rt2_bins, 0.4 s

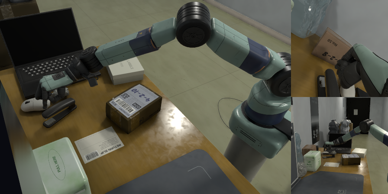R 518 665 92, 6 50 -87, 12 86 50, 0, tips 21 44 80, 18 47 124, 6 44 74, -10 40 66, -22 39 60. Camera -165 808 712, 54 -50 -67, -65 -76 4

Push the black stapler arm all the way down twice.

0 129 129 107 128 128 128 255 128 128 128 128 128 128 128 128 128 128 128 128 128 128 128
